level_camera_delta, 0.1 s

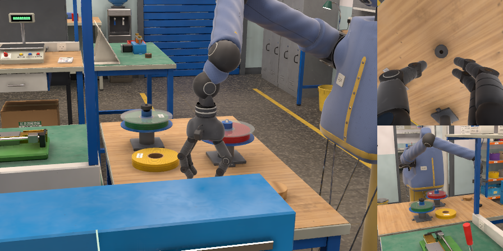R 56 583 1399, 1 100 1, -93 1 37, 61, tips 0 -43 177, 15 41 178, -15 41 178. Camera 676, 0 30 95, 100 -1 0

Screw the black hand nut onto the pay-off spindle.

R496518483499497501501t500500500i500500500m500500500
